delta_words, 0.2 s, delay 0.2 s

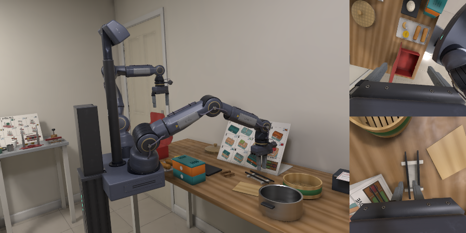R 435 494 1230, 0 100 0, -91 0 -42, 24. L -100 177 1612, 0 100 0, -64 0 -76, 110. Base. Camera 559, -1 16 99, 100 5 0

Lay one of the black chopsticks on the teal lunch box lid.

R right 1 down 35 near 1 tipaway 0 L right 0 tipaway 0
